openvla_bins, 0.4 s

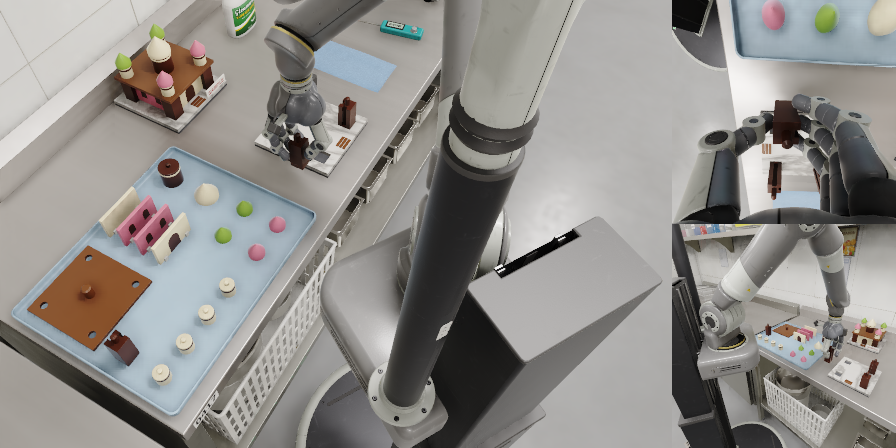R -78 -165 1223, -2 57 82, -87 -41 26, 27, tips 0 -25 176, 30 19 177, 0 25 179, -30 19 177. Base. Camera 1031, 1 -56 -83

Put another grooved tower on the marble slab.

160 105 160 128 128 127 19 128 127 128 128 129 128 128 129 128 128 129 128 128 128 128
